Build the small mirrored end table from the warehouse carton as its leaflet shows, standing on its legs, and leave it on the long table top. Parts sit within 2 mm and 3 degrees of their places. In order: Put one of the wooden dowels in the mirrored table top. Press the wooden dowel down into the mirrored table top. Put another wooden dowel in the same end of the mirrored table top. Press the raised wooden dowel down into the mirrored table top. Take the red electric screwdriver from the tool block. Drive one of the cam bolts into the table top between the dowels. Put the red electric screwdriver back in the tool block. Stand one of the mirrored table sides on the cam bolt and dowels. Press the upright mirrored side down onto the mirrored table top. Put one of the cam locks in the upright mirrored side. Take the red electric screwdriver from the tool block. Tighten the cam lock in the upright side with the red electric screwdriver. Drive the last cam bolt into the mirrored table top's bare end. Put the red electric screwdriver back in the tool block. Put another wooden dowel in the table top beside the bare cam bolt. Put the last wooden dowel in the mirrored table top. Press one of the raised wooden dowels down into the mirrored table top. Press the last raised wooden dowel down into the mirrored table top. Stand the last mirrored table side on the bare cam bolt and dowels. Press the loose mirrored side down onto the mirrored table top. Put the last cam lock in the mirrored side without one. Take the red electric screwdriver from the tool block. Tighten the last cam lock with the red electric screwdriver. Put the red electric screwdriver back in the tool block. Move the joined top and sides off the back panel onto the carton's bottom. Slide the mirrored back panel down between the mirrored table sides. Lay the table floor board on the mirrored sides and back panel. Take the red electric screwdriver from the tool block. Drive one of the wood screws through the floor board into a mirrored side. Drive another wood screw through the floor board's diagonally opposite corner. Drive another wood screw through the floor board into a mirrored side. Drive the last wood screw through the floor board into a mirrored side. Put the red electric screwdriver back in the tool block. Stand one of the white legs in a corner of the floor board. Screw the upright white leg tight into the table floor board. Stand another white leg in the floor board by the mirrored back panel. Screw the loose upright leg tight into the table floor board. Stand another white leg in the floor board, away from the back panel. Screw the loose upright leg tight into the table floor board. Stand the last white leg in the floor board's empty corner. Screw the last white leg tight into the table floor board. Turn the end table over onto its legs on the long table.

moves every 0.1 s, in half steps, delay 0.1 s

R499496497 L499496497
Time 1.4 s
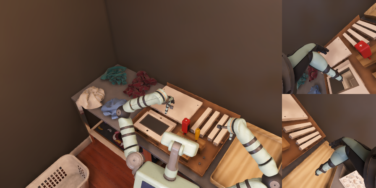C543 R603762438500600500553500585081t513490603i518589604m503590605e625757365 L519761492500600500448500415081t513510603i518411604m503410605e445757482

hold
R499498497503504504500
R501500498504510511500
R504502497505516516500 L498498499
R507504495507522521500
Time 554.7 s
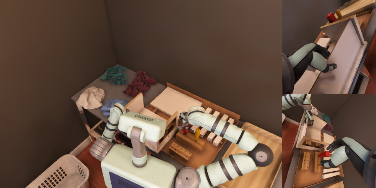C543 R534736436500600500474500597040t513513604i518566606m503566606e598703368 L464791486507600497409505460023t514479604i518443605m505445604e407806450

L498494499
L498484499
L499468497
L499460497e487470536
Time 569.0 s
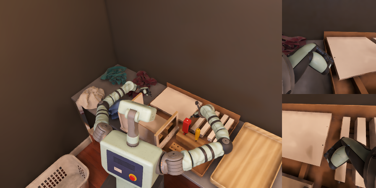C543 R562821518425564516561559552000t518536568i515537603m505537562e589773424 L488820580559565452447486416000t518463567i515461604m505463562e401788526

R495532502 L503530495500498500500
R495530502498500499500 L504530493
R492524503 L504524491
R492520503 L504518493
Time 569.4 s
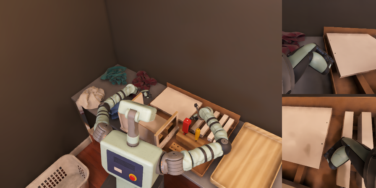C543 R561828519425564515562560551000t518536568i515537603m505537562e588777425 L489827580559565453448486416000t518463567i515461604m505463562e401792525

R496516500 L504514493
R498514499 L503512495
R498510499 L503508495
hold
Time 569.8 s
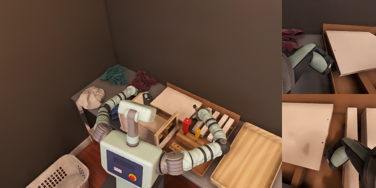C543 R560831520425565515562560551000t518536568i515537603m505537562e587779427 L489831579559565453448486416000t518463567i515461604m505463562e402794524

hold
Rm501500501
hold
hold
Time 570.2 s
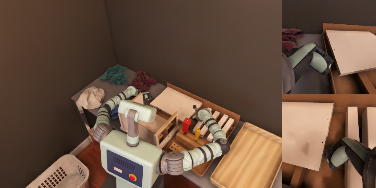C543 R560832520425565515562560551000t518536568i515537603m505537563e587779427 L489831579559565453448486416000t518463567i515461604m505463562e402794524

hold
R498496499 L502496496
R497496501 L504496496
R494498504502500501500m499500500 L505496494
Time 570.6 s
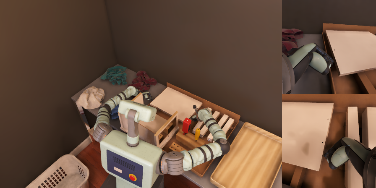C543 R560832520425565515562560551000t518536568i515537603m506537563e587779427 L490831579559565453448486416000t518463567i515461604m505463562e402794524

R491498505 L505496494
R491496505 L506496492
R488496507i499502501 L510496489499502497500
R485496508 L512496488i500498501
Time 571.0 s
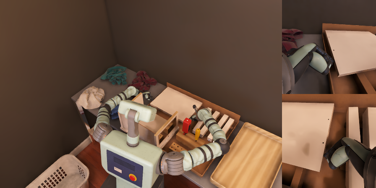C543 R560832521425565516562559551000t518536568i515536603m505536563e587780427 L490831578559566453448486416000t518463567i515461604m505463562e403794524

R485496508i499503501 L513496487i500498501
Ri499504501
hold
Ri499504501 Li500501500
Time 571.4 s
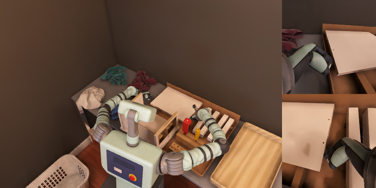C543 R560832521425565515562559551000t518537568i515537604m505536563e587780428 L490831578559565453448486416000t518463568i514458605m505463562e402794524

L515498487i500502499
hold
Li501503499
Ri499505502 Li500501500
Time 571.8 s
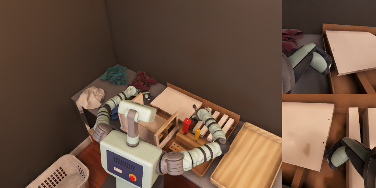C543 R560832521425565515562559551000t518537568i515537604m505536563e587780428 L490831578559565453448486416000t518463568i514457605m505463562e403794524

hold
Ri499507502 Li500502499
Ri499507502 Li501505498
Ri499507502
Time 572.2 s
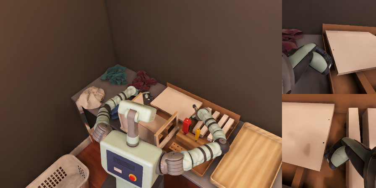C543 R560832521425565516562559551000t518537568i515538604m505536563e587779428 L490831578559565453448486415000t518463568i514457606m505463562e403794524

R482500509 L517500484i501504499
Ri499508502 L518500482i501505499
R479500510 L519500480
R479500512 L521500481i501507498
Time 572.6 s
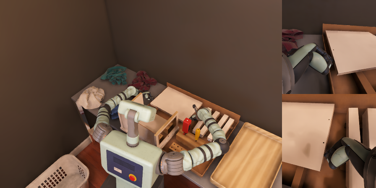C543 R560832521426565516562559551000t518537568i515538604m505536563e587779428 L490831578559565453449486415000t518463568i514457606m505463562e403794524

Ri498509502 Li501508497
hold
Ri499508502 L521498481i501506498
Li501504498
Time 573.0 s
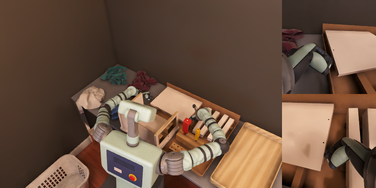C543 R560831521426565516562559551000t518537568i515539604m505536563e587779428 L490831578559566453449486415000t518463567i515461604m505463562e403794524

Ri499508502 Li501504498
Ri499508502
Ri499509502
Li500502500
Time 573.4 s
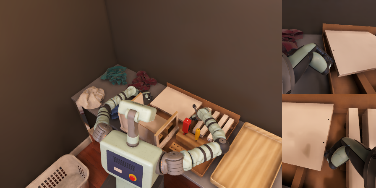C543 R560831521426565516563559551000t518537568i515539604m505536563e587779428 L490831578559566453449486415000t518463567i515462604m505463562e403794524

R477500511
R477498511 L521496479i501503499
R476496513503500504500i499509502 L523494480
R476488513i499509502 L524484478
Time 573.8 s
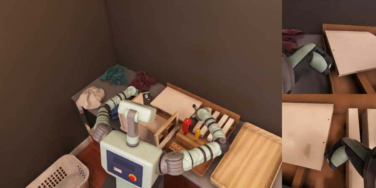C543 R560831521426565516563559551000t518537568i514542605m505536563e587779428 L490830578559566453449486415000t518463567i514459605m505463562e402794524

R476476513i499508501 L524474478i501505498
R476460513i499505500 L524462478
R480446513i500504500 L525452481
R482440513i500503500 L525446481
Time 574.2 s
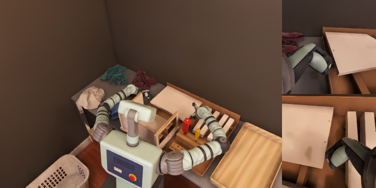C543 R559826521426566516563559550000t518537568i513548607m505536563e587777428 L490825578559566454449486415000t518463567i514458605m505463562e401791525

R484442514i500502500 L525446481i501506498
R482452513i500501499 L523454480e512478508
R480466513i500499499 L521468479
R480480513i501498499 L521482481i502508497
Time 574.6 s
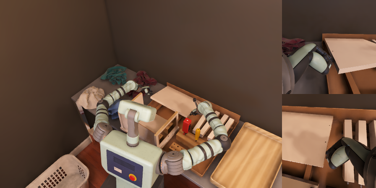C543 R560816522426566516563559550000t518537568i513551607m505536563e587771428 L491815579559566454449486415000t518463567i514457605m505463562e400786526

Ri501496499
Ri501495498 Li502509497
Ri501494498
Ri501493498
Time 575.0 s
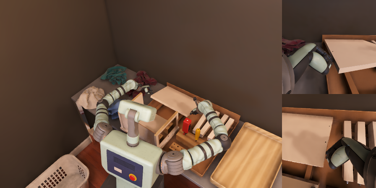C543 R560815522426566516563559549000t518537568i513551607m505536563e587771428 L491814579559566453449486415000t518463567i514457605m505463562e400784527

Ri502493498 Li502510496
Ri502492497
Ri502492497 Li502510496
R476490508505496503500i502491497 L519494480
